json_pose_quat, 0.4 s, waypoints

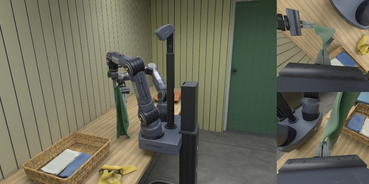R 365 -65 1100, -46 56 -69, 76 65 2, 3. L 375 67 1258, 12 -15 -98, -59 78 -19, 3. Base. Camera -362 1303 1612, 39 -88 -28, -92 -39 -5
{"right": {"position": [0.365, -0.065, 1.100], "rotation": [0.356, -0.382, -0.835, -0.173], "gripper": 0.003}, "left": {"position": [0.375, 0.067, 1.258], "rotation": [0.033, -0.317, 0.944, -0.089], "gripper": 0.003}, "base": [0.000, 0.000, 0.000]}

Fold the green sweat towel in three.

{"right": {"position": [0.385, -0.079, 1.123], "rotation": [0.287, -0.446, -0.825, -0.195], "gripper": 0.000}, "left": {"position": [0.392, 0.072, 1.261], "rotation": [0.047, -0.381, 0.918, -0.102], "gripper": 0.000}}
